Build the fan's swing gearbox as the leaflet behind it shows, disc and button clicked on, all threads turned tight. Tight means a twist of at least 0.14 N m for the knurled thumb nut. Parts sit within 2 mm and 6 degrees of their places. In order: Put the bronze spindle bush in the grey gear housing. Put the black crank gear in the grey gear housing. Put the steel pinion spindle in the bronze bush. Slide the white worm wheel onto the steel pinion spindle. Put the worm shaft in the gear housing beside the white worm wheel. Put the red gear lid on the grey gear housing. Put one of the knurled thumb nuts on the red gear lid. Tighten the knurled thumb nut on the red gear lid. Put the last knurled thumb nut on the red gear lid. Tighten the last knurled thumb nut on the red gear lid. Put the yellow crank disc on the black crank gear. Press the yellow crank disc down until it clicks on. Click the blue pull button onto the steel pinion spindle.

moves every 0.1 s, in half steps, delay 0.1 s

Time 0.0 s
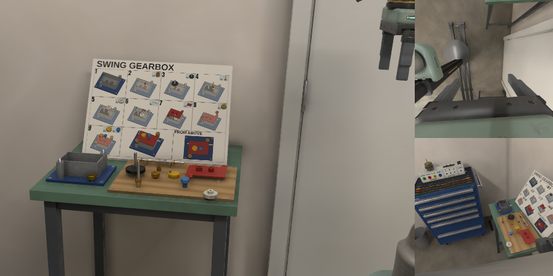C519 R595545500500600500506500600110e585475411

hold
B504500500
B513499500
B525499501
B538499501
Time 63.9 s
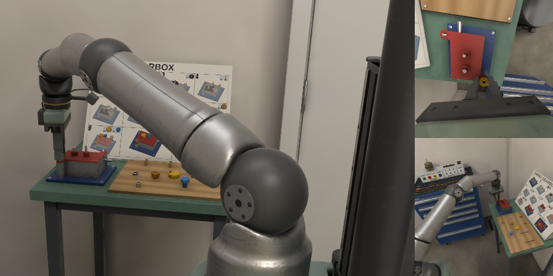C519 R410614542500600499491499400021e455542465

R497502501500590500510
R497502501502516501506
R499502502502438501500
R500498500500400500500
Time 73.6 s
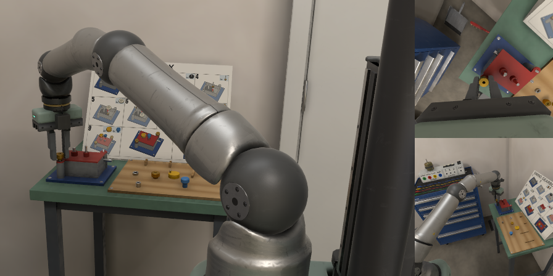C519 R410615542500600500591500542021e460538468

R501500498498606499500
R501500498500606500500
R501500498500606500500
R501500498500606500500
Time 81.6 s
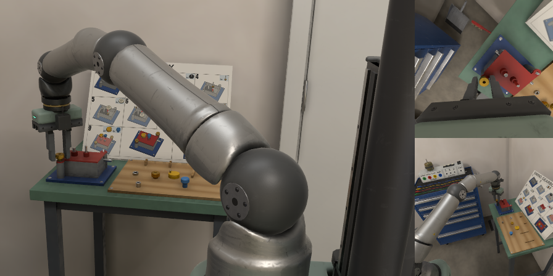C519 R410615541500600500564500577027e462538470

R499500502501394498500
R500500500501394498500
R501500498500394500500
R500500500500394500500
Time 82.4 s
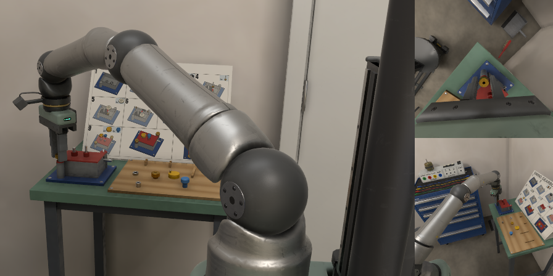C519 R410615542500600500416500554027e467538474

hold
R500500500500498500500
hold
R500500500500508500492
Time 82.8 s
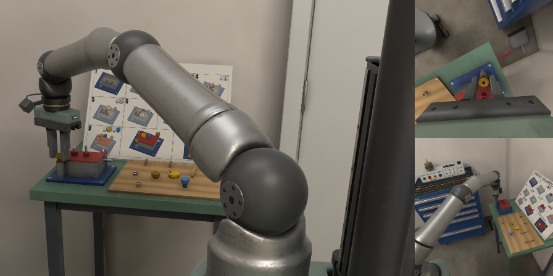C519 R410615542500600500411500546027e467538474

R500500500500544500500
R500500500500584500500
R500500500500602500500
R500500500500606500500
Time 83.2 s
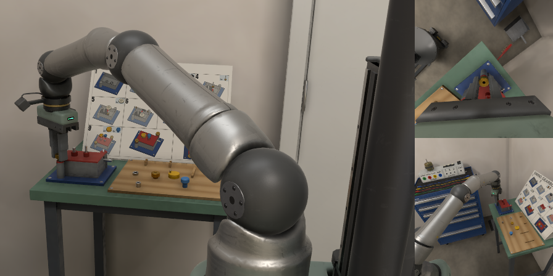C519 R410615542500600500439500579021e466538473

R500500500500606500500
R500500500500606500500
R500500500500606500500
R500500500500604500500
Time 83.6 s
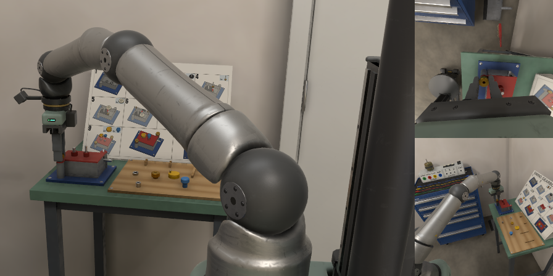C519 R410615542500600500514500599021e463538471

R500500500500606500500
R500500500500606500500
R498500499500606500500
R498500499500604500500
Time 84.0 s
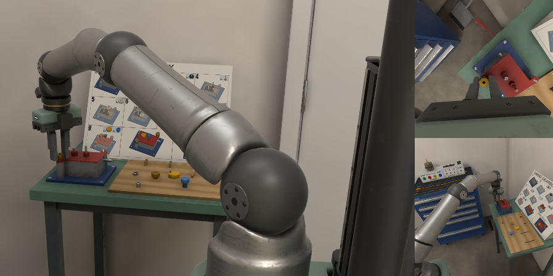C519 R410615542500600500581500558021e461538469

R498500499500604500500
R498500499500606500500
R498500499500606500500
R498500499500606500500
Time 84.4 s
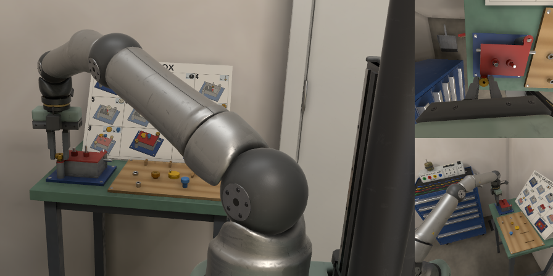C519 R410615542500600500596500472021e459539468

R498500499499606502500
R498500499499606502500
R498500499500604500500
R498500499500604500500
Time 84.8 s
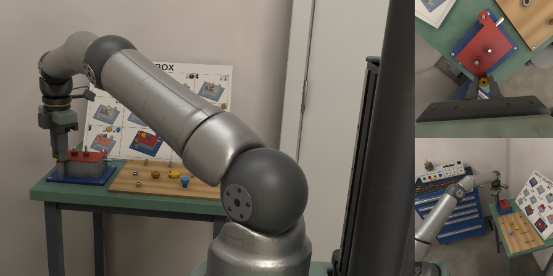C519 R410615542500600500556500417021e457540466

R498500499500606500500
R498500499500606500500e484508488
R498500499500606500500
R498500499500590500506
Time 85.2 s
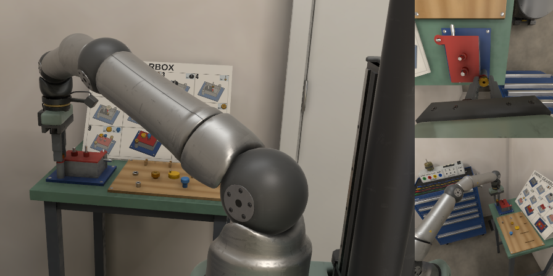C519 R410615542500600500469500405021e454542464

R498500499500516500500
R498500499500436500500
R502500501500400500500
R502500501500394500500
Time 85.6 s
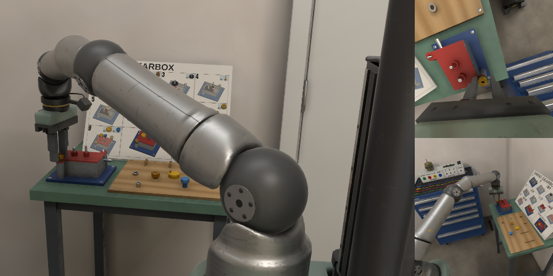C519 R409615541500600500485500401027e455541465

R500498500500394500500
R500500500500394500500
R500500500500394500500
R502500501500394500500
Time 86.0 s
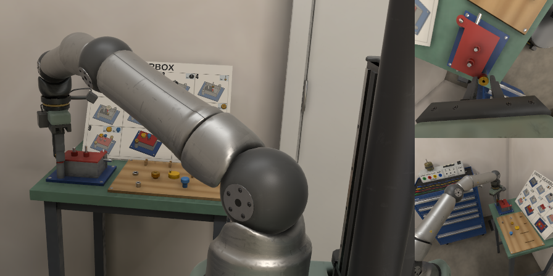C519 R410615541500600500561500421027e457540466

R500500500500394500500
R498500499500394500500
R500500500500394500500
R502500501500394500500
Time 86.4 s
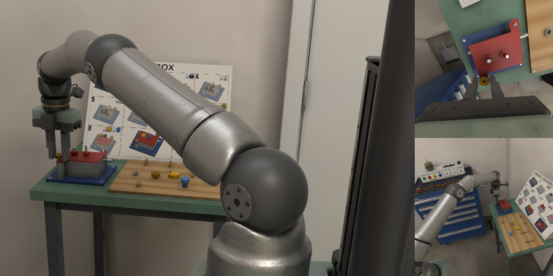C519 R410615542500600500600500499027e459539467

R500500500500394500500
R500500500500396500500
R500500500500394500500
R498500499500394500500
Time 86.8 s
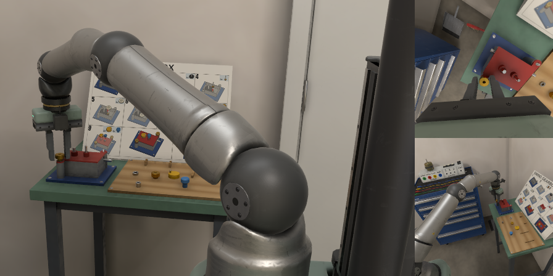C519 R410615542500600500577500564027e461538469

R500500500500394500500
R500500500500394500500
R500500500500394500500
R500500500500394500500
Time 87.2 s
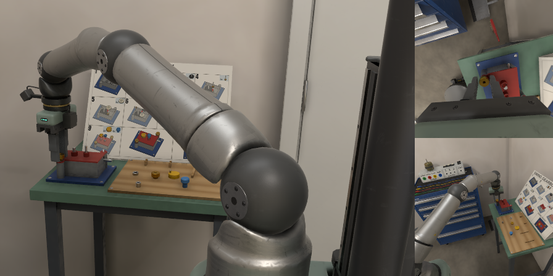C519 R410615541500600500507500600027e464538471

R500500500500394500500
R500500500500394500500
R500500500500396500500
R500500500500402500500
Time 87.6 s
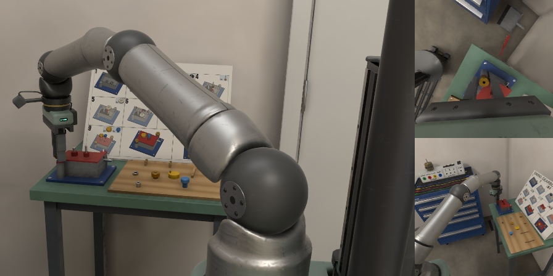C519 R410615541500600500433500574027e466538473

R500500500500438500500
hold
hold
R500500500500500500500
